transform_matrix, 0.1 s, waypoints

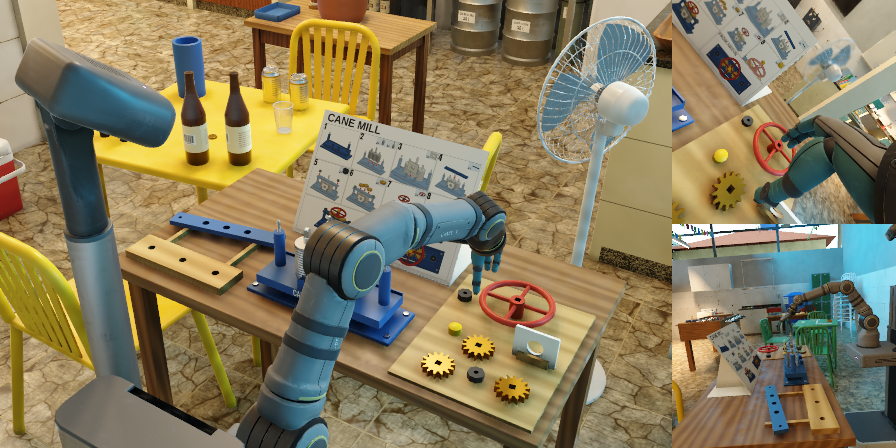R 597 -63 162, -1 -1 -100, 100 9 -1, 67, tips 12 0 105, 17 79 106, 3 79 105. Base. Camera -520 -462 985, 72 46 -52, 54 -84 0
matrix: -0.090 0.996 -0.006 0.597 0.996 0.090 -0.010 -0.063 -0.009 -0.007 -1.000 0.162; gripper: 0.067; thumb: 0.012 0.000 0.105; index: 0.017 0.079 0.106; middle: 0.003 0.079 0.105
base: 0.000 0.000 0.000

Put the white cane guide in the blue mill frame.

matrix: -0.084 0.996 -0.003 0.607 0.996 0.084 -0.011 -0.138 -0.011 -0.004 -1.000 0.151; gripper: 0.066
base: 0.000 -0.001 0.000
